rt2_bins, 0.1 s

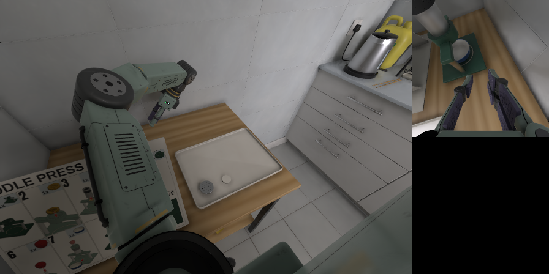R 812 -70 109, 5 66 -75, 94 -29 -19, 30. Base. Head -26 47. Camera 227 -36 575, 61 -30 -73, -45 -90 0

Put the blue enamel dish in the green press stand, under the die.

0 128 126 128 128 128 126 191 128 128 128 128 128
